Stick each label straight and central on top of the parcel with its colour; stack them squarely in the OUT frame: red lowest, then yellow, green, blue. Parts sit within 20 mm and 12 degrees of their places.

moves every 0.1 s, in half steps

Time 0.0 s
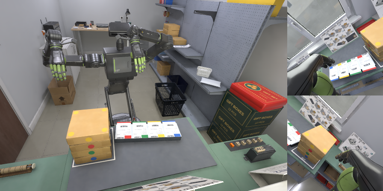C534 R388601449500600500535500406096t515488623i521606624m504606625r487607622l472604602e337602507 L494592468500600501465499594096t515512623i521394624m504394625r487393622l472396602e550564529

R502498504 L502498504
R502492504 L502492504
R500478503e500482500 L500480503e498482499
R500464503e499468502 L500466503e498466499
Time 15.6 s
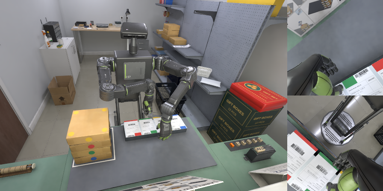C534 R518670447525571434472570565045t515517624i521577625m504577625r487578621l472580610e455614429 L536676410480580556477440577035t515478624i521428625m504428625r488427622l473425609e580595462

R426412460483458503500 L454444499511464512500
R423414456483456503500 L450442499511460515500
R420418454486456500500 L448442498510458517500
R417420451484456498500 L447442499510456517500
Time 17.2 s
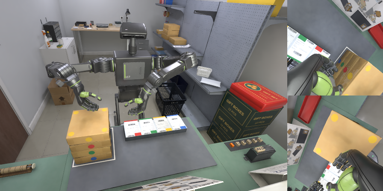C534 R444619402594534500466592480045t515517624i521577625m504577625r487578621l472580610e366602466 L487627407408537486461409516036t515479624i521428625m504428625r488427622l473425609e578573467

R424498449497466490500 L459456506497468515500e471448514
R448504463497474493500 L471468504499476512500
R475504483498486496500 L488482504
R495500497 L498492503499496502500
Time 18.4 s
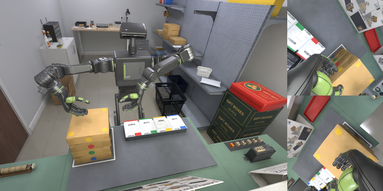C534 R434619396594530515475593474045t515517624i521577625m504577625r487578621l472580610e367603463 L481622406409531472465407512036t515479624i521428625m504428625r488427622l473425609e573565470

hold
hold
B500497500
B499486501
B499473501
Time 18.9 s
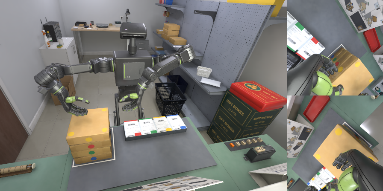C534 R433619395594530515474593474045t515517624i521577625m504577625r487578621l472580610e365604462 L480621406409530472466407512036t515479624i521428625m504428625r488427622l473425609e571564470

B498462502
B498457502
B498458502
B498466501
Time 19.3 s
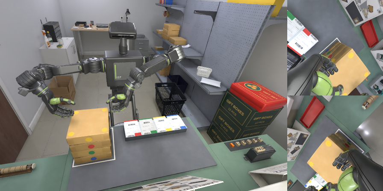C534 R417619392594530515475593474045t515517624i521577625m504577625r487578621l472580610e349604459 L464622403409531472465407512036t515479624i521428625m504428625r488427622l473425609e554564467

B498479501
hold
hold
L509498504
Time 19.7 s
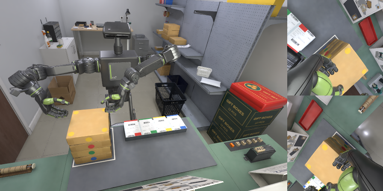C534 R411619391594530516475593474045t515517624i521577625m504577625r487578621l472580610e344603457 L458621402409530472465407512036t515479624i521428625m504428625r488427622l473425609e550565467

hold
hold
hold
hold
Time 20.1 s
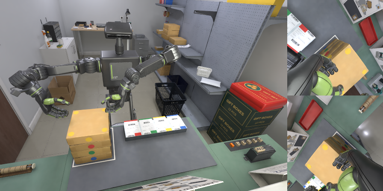C534 R410619391594530516475593474045t515517624i521577625m504577625r487578621l472580610e344604458 L457622402409531472465407512036t515479624i521428625m504428625r488427622l473425609e549565466

hold
hold
hold
Lt502499501i500497501
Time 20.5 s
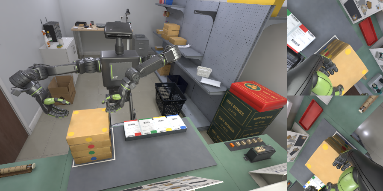C534 R411619391594530516475593474045t515517624i521577625m504577625r487578621l472580610e344603457 L458622402409530472465407512036t515479624i521428625m504428625r488427622l473425609e549565467

Lt523488499i501488501m500491502r500497500
Lt545468489i503459493m500474503r499488501l498493499
Lt547449472i505440478m500440492r497456496l493478495
Lt524440459i505447472m500438481r496441484l490464486
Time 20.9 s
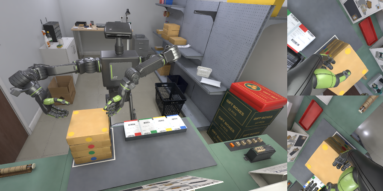C534 R411619391594530516475593474045t515517624i521577625m504577625r487578621l472580610e344604458 L458622402409531472465407512041t552458619i523398623m504407629r487417623l471420609e549565467

Lt494448461i503475482r497453480l491466482
Lt485469476i501493493m500484488r498477484
R500498503 Lt488487491i500497496m500490491r499492492l498492492
Lt495496498m500493493r499494494l499496495
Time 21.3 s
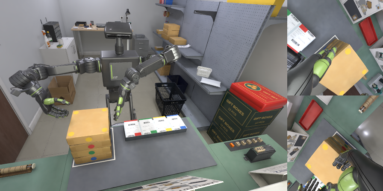C534 R411619391594530516475593474045t515517624i521577625m504577625r487578621l472580610e344604458 L458622402409531472465407512027t558397575i527359599m504351607r483360603l461382590e549565467

Rt502501500i500502500 Lr499495495l499496495
Rt524512500i501512500m500509502r500503501 Lt501501500
Rt547534489i503542491m500529503r499519501l498506498 Lt501500500l500498498
Rt549554472i504551482m500552494r497542494l494517495 Lt499500500
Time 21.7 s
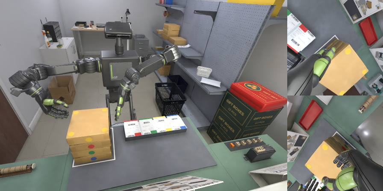C534 R411619391594530516475593474048t542530624i522596624m504590628r487585623l472582609e344604458 L458622402409531472465407512030t557397574i527357597m504347602r482355598l460378585e549565467

Rt524564458i505546474m500559478r496555480l490533484
Rt494555460i503524482m500542476r497542477l491530482
Rt485532477i501511490r498521484l495519486
Rt489512492i500504495m500508493r499508492l498508493
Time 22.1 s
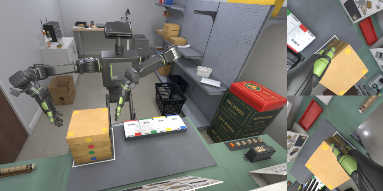C534 R411619391594530516475593474031t562600576i527641599m504650605r483641601l462617591e344604458 L458622402409531472465407512029t555396574i527357597m504347602r482355598l460377585e549565467

Rt493504499l499505495
R502500504r500502498l499504496 L500500503
R505510506m500501498 L499504504
R509520509 L498510506
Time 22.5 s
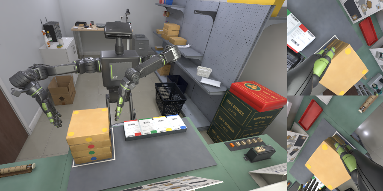C534 R411620391594530516475593474029t556604575i526643596m504654602r482645597l460623586e343604458 L458622402409531472465407512029t555396574i527357597m504347602r482355598l460377585e549565466

R510524510t501500499 L497512508
R509520509m500501498 L497512508499500502500
R505510506t500500499
Rt499500500
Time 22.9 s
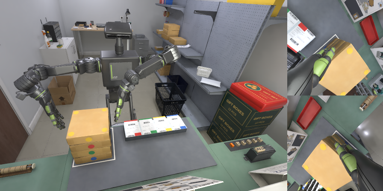C534 R412625392594530516475593474028t556604574i526643596m504651605r482645597l460623585e343605459 L457625403409530472466407512029t555396574i527357597m504347602r482355598l460377585e549565466

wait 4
L503496502
hold
hold
L502498504
hold
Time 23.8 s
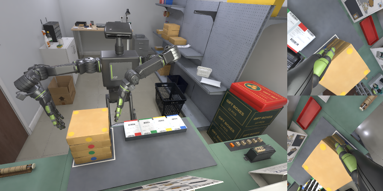C534 R412625392594530516475593474028t555604574i526643596m504651606r482645597l460623585e343605459 L457624403409530472466407512029t555396574i527357597m504347602r482355598l460377585e549565466

hold
R503514502 L500516503
R503538502 L499538502
R504562505 L496562502
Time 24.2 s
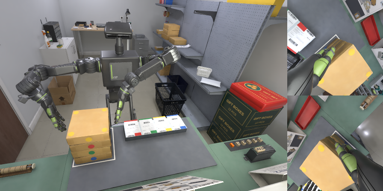C534 R413629392594530516475593474028t555604574i526643596m504651606r482645597l460623585e342606460 L457628403409530472466407512029t555396574i526357597m504347602r482355598l460377585e548566465

R507574505499500502500 L496576499
R507582505 L494582501e484536471
R505584506 L496582499e489548470
R505584506 L497582500e495562469
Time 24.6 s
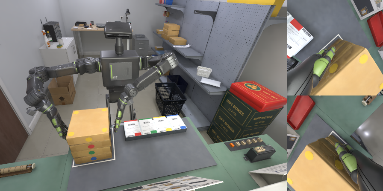C534 R414648393594530516475593474028t555604574i526643596m504651606r482645597l460623585e342609461 L455648403409530472466407512029t555396574i526357597m504347602r482355598l460377585e546574459

R507582505 L497582500e498570472
R508580506 L494580501e498574474
R508576506 L494576501e501580478
R511558508 L490556498e497568483
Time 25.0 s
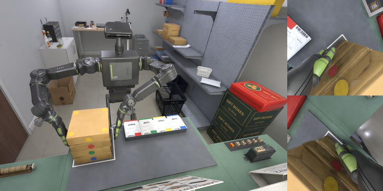C534 R415665394594530516475593474028t555604574i526643596m504651606r482645597l460623585e342613461 L454665402409530472466407512029t555396574i526357597m504347602r482355598l460377585e546590454

R519536508 L485536497e494554488
R526516508 L478516497e490544490
R528504510 L474506499e482530490
R530498509 L473498496
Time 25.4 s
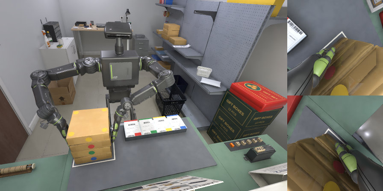C534 R419669395594531515474593473030t555604574i526643596m504654602r482645597l460623585e343614459 L449669401409531472465407512031t555396574i526356596m504345600r482354597l460377585e544599452

R534498511 L473496496r501503503
R530498509i500499501m501496504 L475498497m501502503r501503503
Ri500499502m500496504 Li501502502m501503504r501503503
R524498504m500495504r500497504 L486496495i501502503m501504505
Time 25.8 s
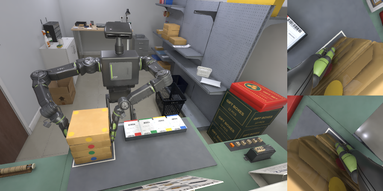C534 R421669395593535514470591473032t555604574i526645594m504656599r482647594l460623585e344614459 L447669401411534471461408511033t555396574i527353592m504342597r482352593l460377584e540599451

R524498500r500496505 L491496491i500504506m500506507
R528498488502498490500i501497504m501495503 L497496480l500501501
R532496476t499500500i501496505m501497503r501494506 L503496468i501506507m501506508r501505505
R539496462i501495506m503496505r502494507 L509494453m503506508r502505505
